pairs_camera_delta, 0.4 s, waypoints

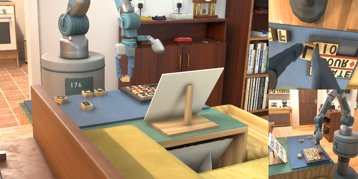R -27 -62 1737, -3 96 27, 96 -4 26, 33. Base. Camera 515, 2 -96 -28

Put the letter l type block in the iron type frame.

position x=+125 y=-5 z=+62 rotation rx=+0.5 ry=-9.2 rz=-3.2 grip=-8 | base forward=+0 left=+0 turn_left=+0.0
